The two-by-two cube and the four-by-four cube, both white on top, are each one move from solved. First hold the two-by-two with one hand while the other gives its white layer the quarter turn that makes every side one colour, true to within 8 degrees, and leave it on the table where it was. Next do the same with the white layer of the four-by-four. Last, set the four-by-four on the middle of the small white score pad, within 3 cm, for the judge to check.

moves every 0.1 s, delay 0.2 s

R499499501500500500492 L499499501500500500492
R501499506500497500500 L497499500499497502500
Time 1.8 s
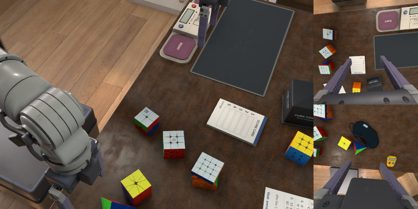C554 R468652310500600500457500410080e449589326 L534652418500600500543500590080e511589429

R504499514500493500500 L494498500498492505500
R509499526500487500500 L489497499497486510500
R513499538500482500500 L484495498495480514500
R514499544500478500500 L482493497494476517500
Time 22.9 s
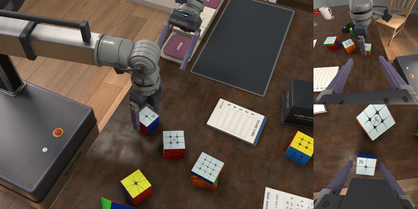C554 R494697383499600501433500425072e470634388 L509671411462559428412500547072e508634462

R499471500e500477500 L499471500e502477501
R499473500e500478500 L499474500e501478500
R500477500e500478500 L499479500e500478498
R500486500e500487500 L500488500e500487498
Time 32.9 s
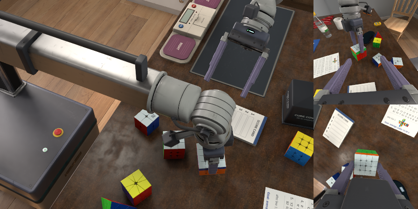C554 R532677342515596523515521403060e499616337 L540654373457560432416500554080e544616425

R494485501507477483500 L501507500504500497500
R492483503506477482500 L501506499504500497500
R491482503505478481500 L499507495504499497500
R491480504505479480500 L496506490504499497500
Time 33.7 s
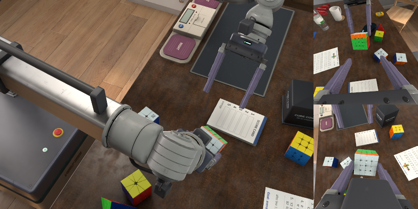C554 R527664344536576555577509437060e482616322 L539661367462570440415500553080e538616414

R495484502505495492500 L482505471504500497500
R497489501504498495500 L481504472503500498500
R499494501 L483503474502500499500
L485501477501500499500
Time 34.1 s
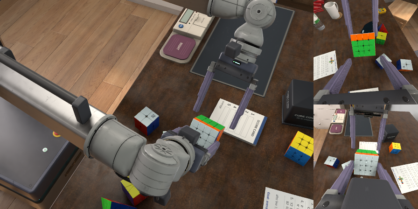C554 R525657345540566564585500447060e478616319 L531663355465575444415501553080e530616401

L488499481
R499497501500500500500 L490498486
L493498491
L495498495500500500460
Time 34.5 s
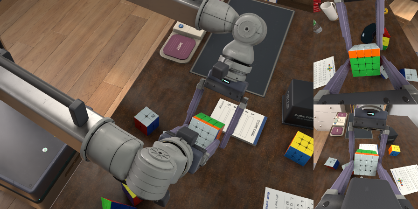C554 R525657345541564564584500446060e478616319 L526664346466576445415500553080e525616393

L497498498500500500460
L499498500500500500460
hold
hold
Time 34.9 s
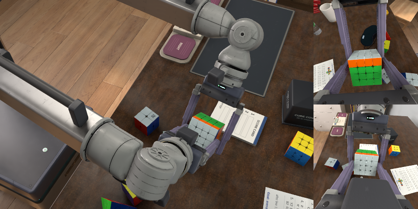C554 R525657345541564565584500446060e478616319 L524664344466576445415500553080e525616392

hold
hold
L499498501500500500460
L499498500500500500460
L499498500500500499460
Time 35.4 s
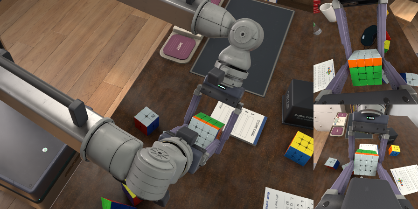C554 R525657345541564565584500446060e478616319 L524664344466576445415500553065e525616392

L499498500500500499490
L499498501500499500490
L500498501500499500490
L500498500
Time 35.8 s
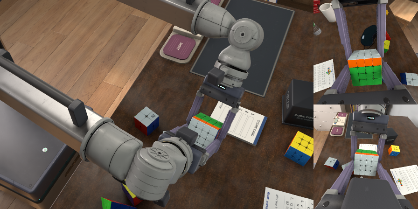C554 R524657345541564565585499447060e478616318 L524664344465576445415500553061e525616392

hold
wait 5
R499498501503505505500
R499498501506509509500
R500498501507512512500
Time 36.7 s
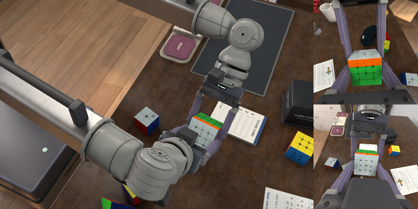C554 R525657345541564565584500446060e478616318 L524664344465576445415500553061e525616392

R500498500508513513500
R499498500507512512500
R499498501506509509500
R500498501505508508500 L500498500
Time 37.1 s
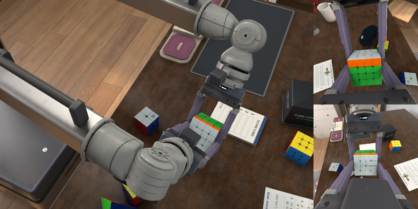C554 R525657345541564565575516436062e478616318 L524664344463576447417498555061e526616391

R500498501504508508500 L500498500498498497500
R499500500503508508500
R499499499505508509500
R500499500505508508500
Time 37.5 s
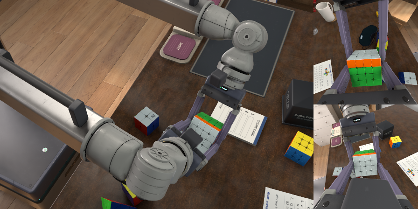C554 R524657345541564565570524432064e478616318 L523664344461577449418496557061e527616390

R501500499504509509500 L503498499496495495490
R501499501505508508500 L502498499496495495460
R500498501505508507500 L501498499496496495490
R501497502504506505460 L500499497497496495490
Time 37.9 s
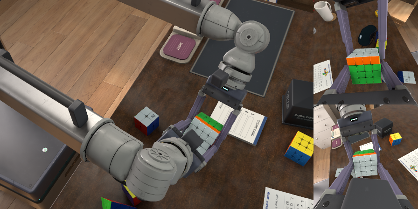C554 R524657345541564565565529430065e478616318 L524664344461577449418495556063e528616390

R500498503503502503460 L498498498497496496490
R500498503502501502490 L498498500498497498490
R500497503501500501490
R500497503500500500490
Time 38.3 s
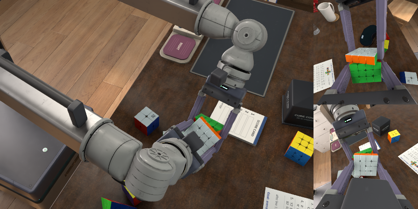C554 R524657344541564564559535427061e478616318 L525665344465576446416500554061e525616392

R500497503500500500500
hold
hold
hold
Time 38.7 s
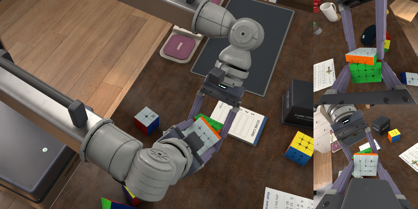C554 R524657344541564564558536427061e478616318 L525665344466576445415500553061e525616392

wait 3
R500497502507510510500
R500497502513521521500
R500497502518527528500
R500497502519530530500
R500497502518529529500
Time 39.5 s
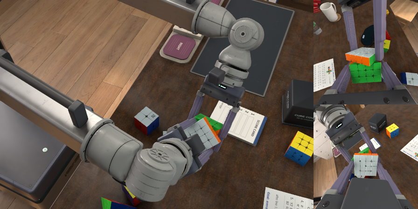C554 R524657344541564565534555424061e478616318 L525665344466576445415500553061e525616392

R500497502516526526500
R501498502513521520500 L498498499500500500500
R501498502508514514500
R500498502504507507500 L497498500
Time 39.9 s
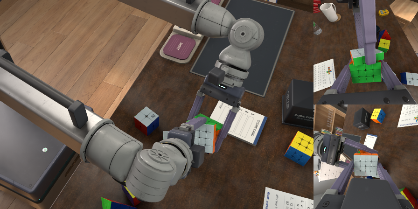C554 R524657344541564565478576439061e478616318 L525664344466576445415500553061e525616392

hold
R501498502500501501500
hold
hold
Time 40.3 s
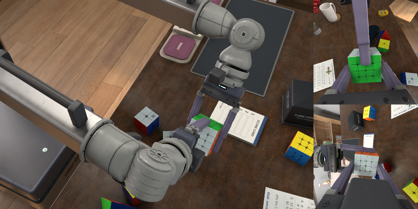C554 R524657344541564565467577445061e478616318 L525664344465576446415500553061e525616392

R499498501500500500500
hold
hold
hold
R499498501500500500500
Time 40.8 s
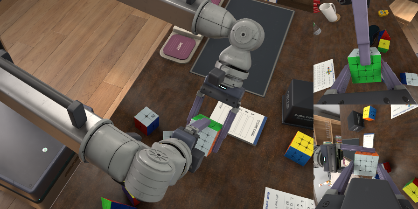C554 R524657344541564565467577445060e477616318 L524664344465576445415500553061e525616392

hold
hold
hold
hold
R500498501500500500510
R500498501500500500509
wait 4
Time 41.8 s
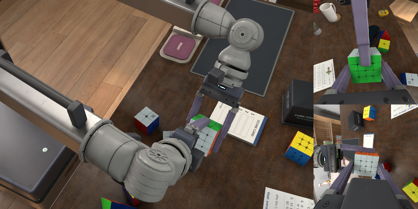C554 R524657344541564565467577445070e478616318 L524664344466576445415500553061e524616392

L500498501501497502500
L500498501504491506500
L500498501506486510500
L499498501507485511500
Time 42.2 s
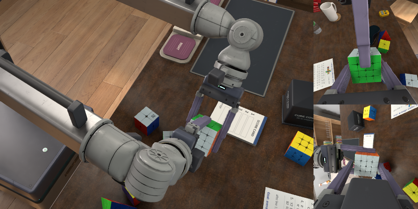C554 R524657344541564565467577445069e478616318 L524664344466576445413496548061e524616392

L499498501505488509500
L499498501503493504500
L500498501501498501500
hold
